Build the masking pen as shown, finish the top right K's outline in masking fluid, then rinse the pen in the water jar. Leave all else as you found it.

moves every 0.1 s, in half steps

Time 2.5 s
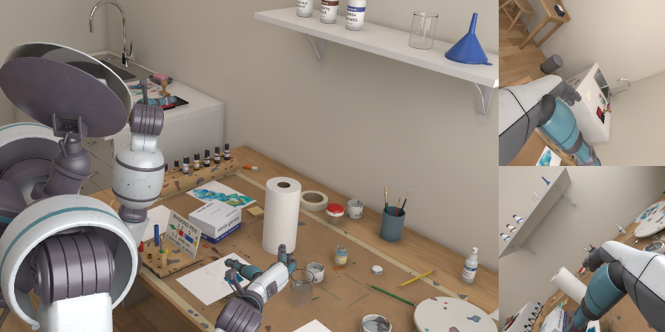C526 R515718557472515595595492530119t521486652i530630654m506630655e442772420 L431664680539512591588465467119t521513652i530370654m506370654e413759604

hold
Li499500500m500502500
Li497500500m500524498
Li494500500m500554482
Li493500499m502567454
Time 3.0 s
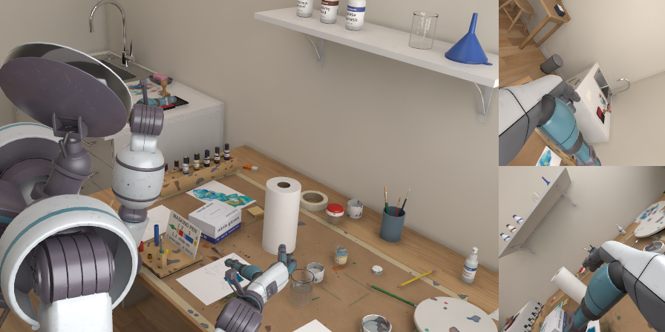C526 R515718557472515595595492530119t521486652i530630654m506630655e442772420 L431664680539512591588464467109t521514652i527370653m505397651e413759604

Lm503548448
Lm502521463
hold
Lm500502492
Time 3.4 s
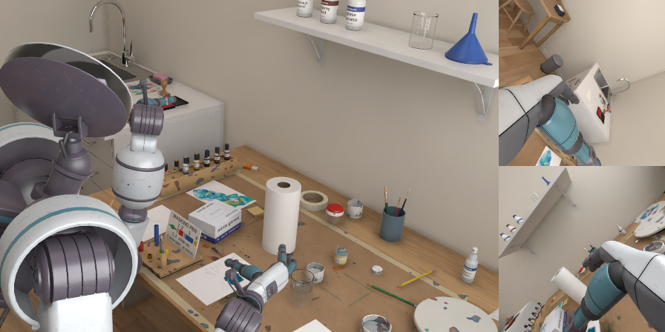C526 R515718557472515595595492530119t521486652i530630654m506630655e442772420 L431664680539512591588464467083t521514652i522374654m508445599e413759604

Lm500500494
Ri499500500m500498500
Ri497500500m500476498
Ri494500500m501446482
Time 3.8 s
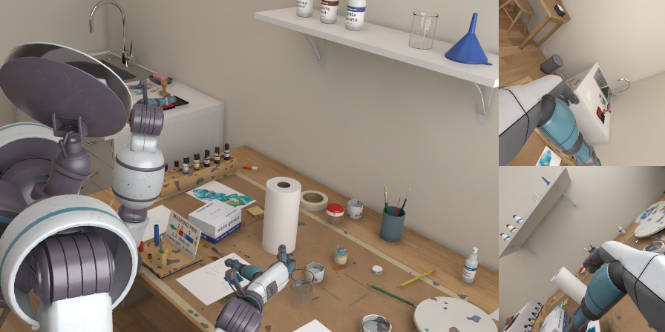C526 R515718557472515595595492530115t521486652i528629654m506615654e442772420 L431664680539512591588464467083t521514652i522375654m508445593e413759604

Ri493500499m502433454
Rm502451448
Rm502479463
hold
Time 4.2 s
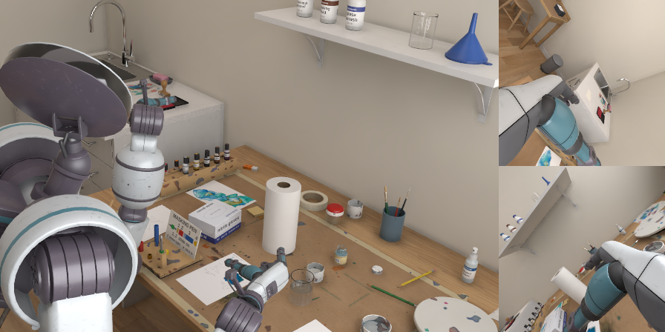C526 R515718557472515595595492530083t521486652i522626654m508555600e442772420 L431664680539512591588464467083t521514652i522375654m508445593e413759604

Rm501498492
Rm500500494
B496501503
B485505512
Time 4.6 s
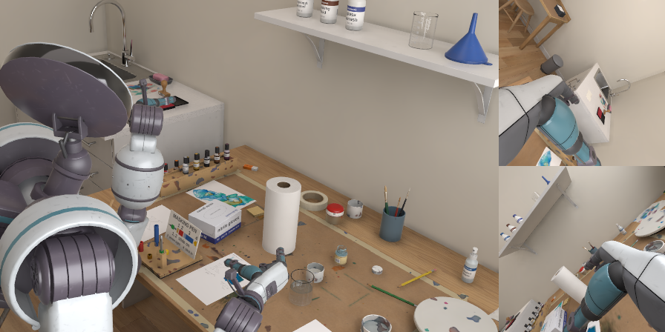C526 R514718557471515595595492530083t521486652i522625654m508555593e441772420 L430665680538512592588465468083t521514652i522375654m508445593e413759604

B470510523
B457513533
B448515539
B446516541
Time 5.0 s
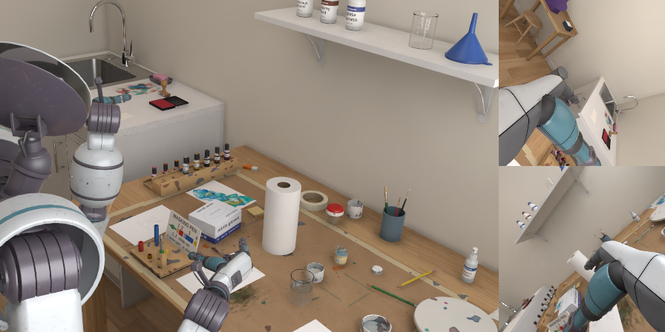C526 R486718566462515591591492540083t521486652i522625654m508555593e431772422 L390664679528512595591464477083t521514652i522375654m508445593e385759602

B449515539
B456513534
B467510526
B482506515
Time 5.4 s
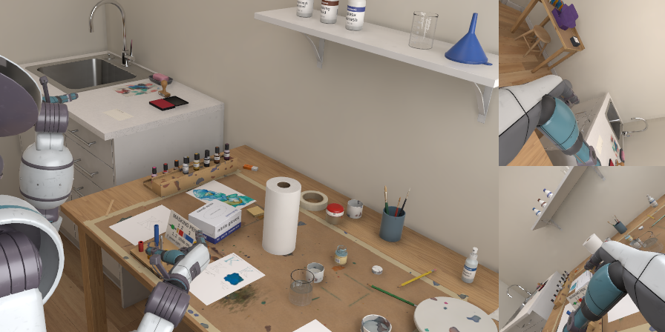C526 R462718570454515587588491548083t521486652i522625654m508555593e418772422 L356664674521512597592464485083t521514652i522375654m508445593e354759597

hold
hold
hold
hold
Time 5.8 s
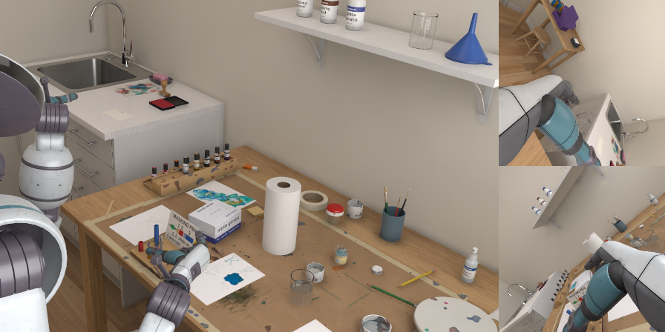C526 R462718571453515587587492548083t521486652i522625654m508555593e418772422 L356665675519512597592465486083t521514652i522375654m508445593e353759596

hold
hold
hold
hold
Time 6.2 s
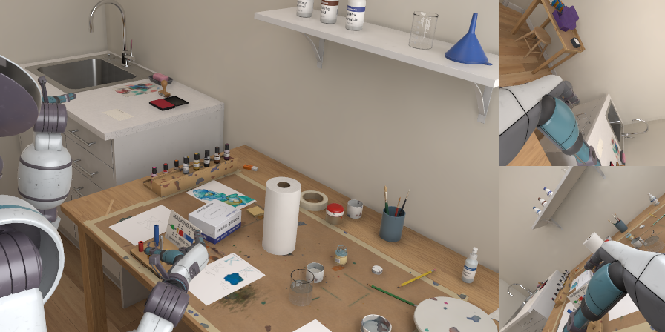C526 R461718571453515587587492548083t521486652i522625654m508555593e418772422 L354664674519512597592465486083t521514652i522375654m508445593e352759596

hold
hold
R500502500t500503501i499496501 L512506507508500500500t500497501i499504501
R502504501t500506501i499493500 L528516517518498499500t500494501i499507500
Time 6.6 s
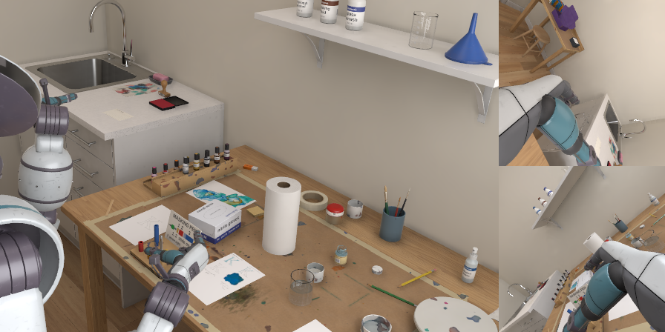C526 R461718571453515587587492548080t521488652i521622655m508555593e418772422 L356665675519508598592465485080t521512652i521378655m508445593e352760595

R503506503499502502500t500509501i500491500 L544526525529498500500t500491501i500509500
R505504503t500510500i500491499 L554532530535500500500t500490500i500509499
R505506503t500510500i500491499 L558540529537502500500t500490500i500509499
R505508503498504501500t500511500i500490500 L563544526538504502500t500489500i500510500e432530450
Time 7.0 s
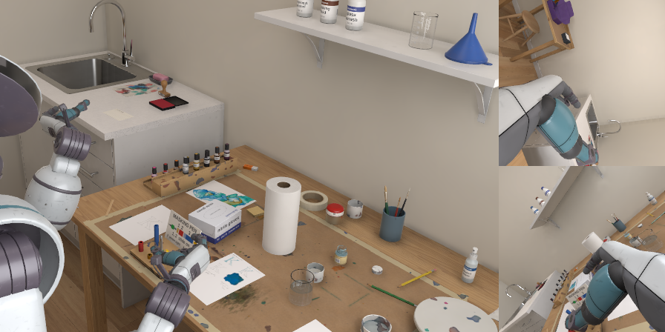C526 R462720571454516587588493547061t522500653i521610654m508555593e417772423 L368671682519483597593470477061t522500653i521390654m508445593e342768583

R505510505499504502500t500511500i500490495 L569550518537510504500t500489500i500510495
R506510507499504502500t500510499i501490490 L568558512535516507500t500490499i501510490
R508512506499504502500t500510494i502490485 L567564502531520508500t500490494i502510485
R507512504499504502500t502511487i503491486 L567568496528522511500t502489487i503509486
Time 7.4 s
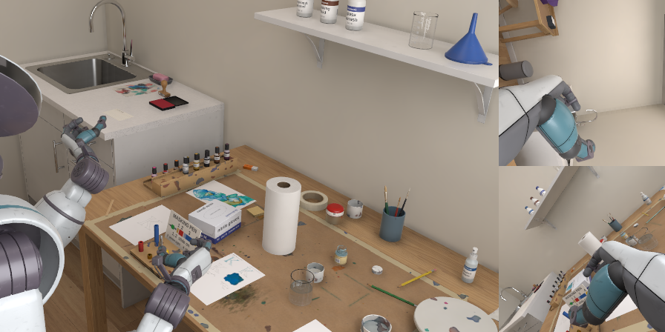C526 R464722572456516588589495545043t522512652i523597644m508555593e414773425 L381681683528463589591480463043t522488652i523403644m508445593e327773574

R508512506499504504500t502511482i502491491 L564570490527524513500t502489482i502509491e414502483
R508514506497504505500i501497496 L558572486523526514500i502509496e408496490
R508516508497506503500t500505492i500498499 L553572481521528517500t500493492i501509499
R510516507497506503500t500504498i500498500 L548568478520528519500t500492498i501505500
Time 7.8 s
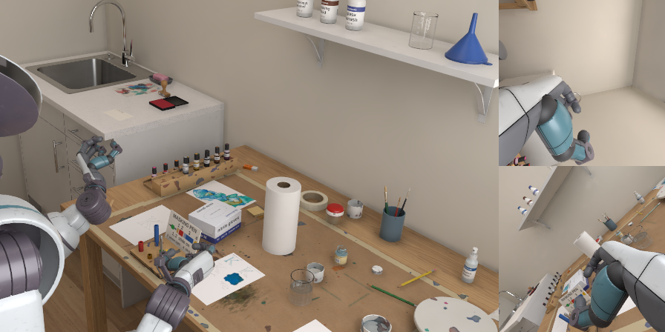C526 R466725574459516590591499542027t524524634i525590635m508555593e411774428 L397698679551452572582501443023t524475634i525416635m508445593e309772571

R510516506497506503500t500503499 L543564475517528522500t500490499i500503500
R510514506499506502500t500502500 L540560472517526522500
R508514506499504504500t500502500 L536556471517526522500t500503499i500503499
R508516508497504505500i500498499 L533550470515524525500t501500499i501507498m500501497e426466531
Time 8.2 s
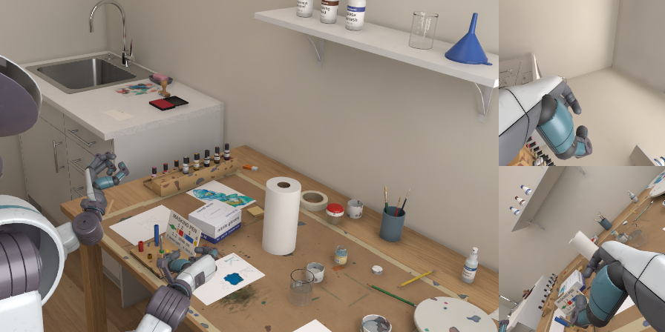C526 R468728575462516591592502539023t524527634i525587635m508555593e408775430 L406711672571454554568521429017t524469633i526419635m508445593e293768573

R508516508497506503500t501503499i501496499m500499497 L531544470516524527500t500501500i500501500m500501500
R508516508499506502500t501500500i500499500m500499500 L529538471518524526500t500497501i500498501m500500501
R506516507499506502500t500501500i500501500e490502509 L527532470518522526500t500499500i500498500m500500501
R506516507497506503500e499500502 L527526470518522526500t501496498i501504498m500500497
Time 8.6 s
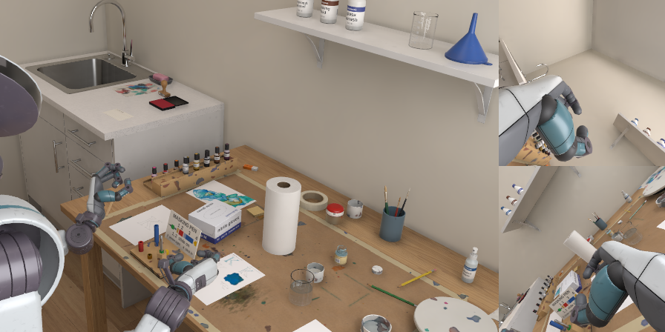C526 R470731577465516592594504535021t524529633i525586635m508554592e405776433 L413719665584462538552539424015t524468633i526419635m508446593e280760581

R508516506497506505500e502500499 L527522470518522526500t500498500i500499500m501500500
R507516509499504504500i500501500m500501500e502500499 L527518470520520526500m500500501
R505516509499504502500e500500500 L527514472520520526500
R504516507499506502500e498500501 L529510471520520526500
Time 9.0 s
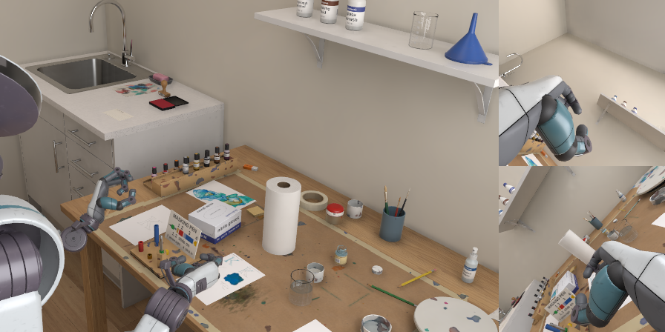C526 R471735579468517593595508531021t524529633i525587635m508555593e406776433 L420724657596478518528560425013t524466633i526418635m508446593e272750591

R504518507499506502500e496500499 L529506471520520528500
R502518508499506502500e494500502 L529504471520520528500
R500516508499506502500e494500502 L530502473520518526500
R498518507499506502500e492502500 L530504473520518526500
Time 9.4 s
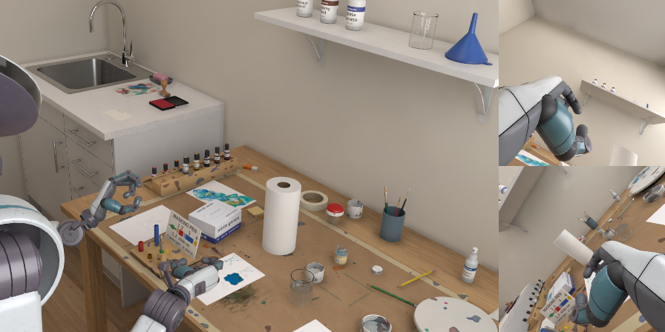C526 R472739581472517595596510527021t524529633i525587635m508555593e405776433 L427727650600496503505574433013t524466633i526418635m508446593e268740602

R498518507499506502500e490502501 L532502472520518528500
R498518509501506502500e488502503 L530500475520518528500
R494516510502506501500e486500502 L531500477518516528500
R492516508502506501500e486500502 L531502477519516530500
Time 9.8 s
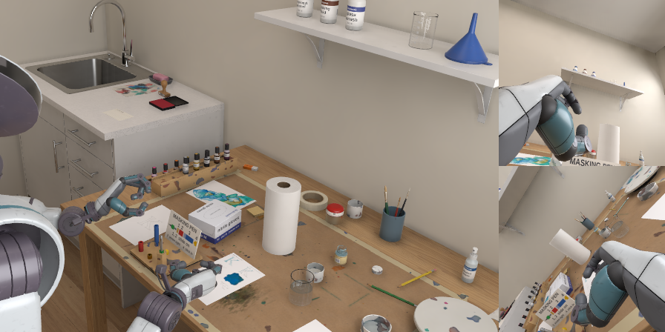C526 R471743583476516596597511522021t524529633i525587635m508555593e402776433 L434729644598517491481581444013t524466633i526418635m508446593e267730612

R492514508e484500502 L529504477519516530500
R490514509502504499500e484502502 L528504480517514531500
R488514510504504501500e484502500 L528504480517514531500
R486514508504504501500e483500499 L526506480517514533500
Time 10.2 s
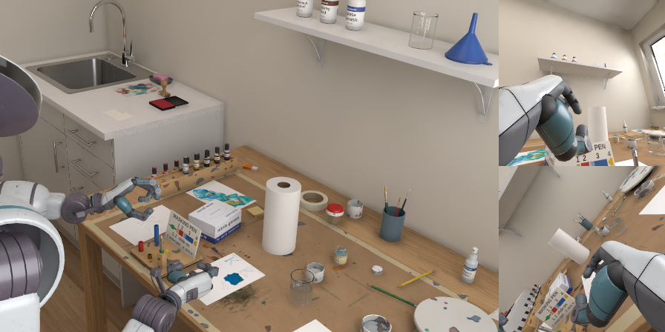C526 R469746585479514597597511520021t524529633i525587635m508555593e399777434 L440732639590541485457580459013t524466633i526418635m508446593e268721621

R484510509506504498500e483498499 L522504481516512533500
R484510509506504498500e483500499 L520504482514512534500
R485508506506502498500e480502502 L516506483514512534500
R485506506506502498500e474500505 L512506484512510534500
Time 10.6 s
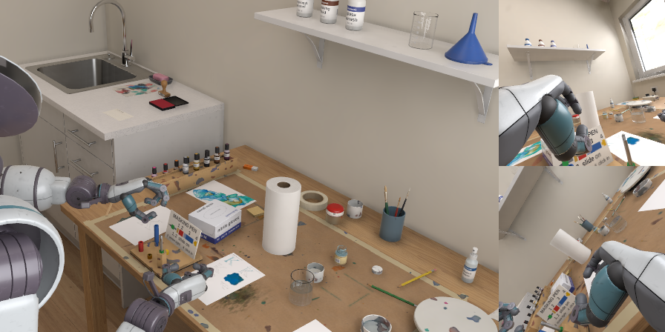C526 R466748586482510598598509518021t524529633i525587635m508555593e395777434 L443734635575563483435570471013t524466633i526418635m508446593e272713628

R485506506504502499500 L508506483512508534500
R487506506504502499500 L504506484512508534500
R489506505504502499500 L498504484510508537500
R489504505504502499500 L494502487510506537500
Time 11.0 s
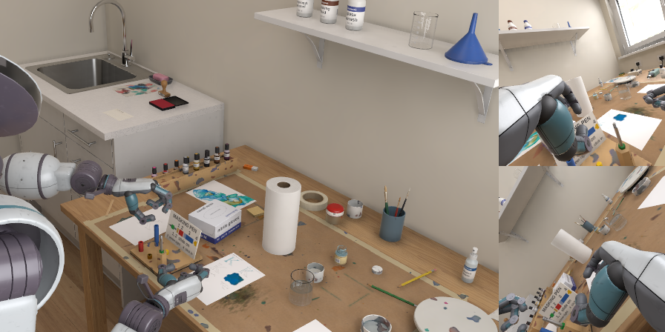C526 R463749587483507598598508516021t524529633i525587635m508555593e389777435 L443736632558580485419555479013t524466633i526418635m508446593e276708633

R491502505504500499500 L490502486510506535500
R492502502504500499500 L487500485508506535500
R494502502 L486498485508506537500
R494504502502500499500 L484498486508506537500
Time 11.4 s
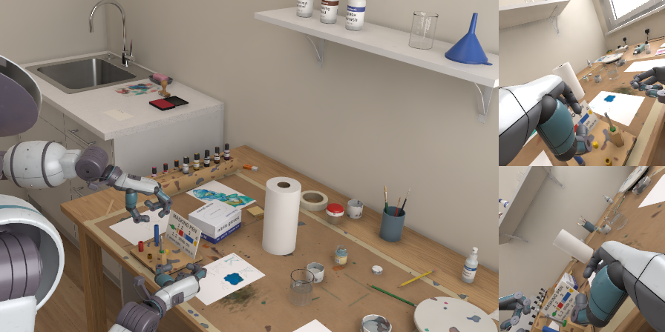C526 R461749588484505599598506516021t524529633i525587635m508555593e387777436 L439737628531595490405530487013t524466633i526418635m508446593e282704638

R497502503502500499500 L482498486508504537500
R496502501 L482500488510504535500
L487498491507504525500
R498500501502500499500 L492498494502502516500
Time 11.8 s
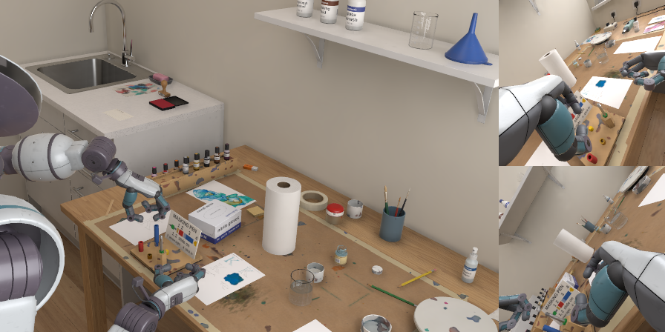C526 R461749589484504599599506516021t524529633i525587635m508555593e386777436 L434737626510599495401509491013t524466633i526418635m508446593e290703641

hold
L500500500501500502500
hold
hold
L501526498
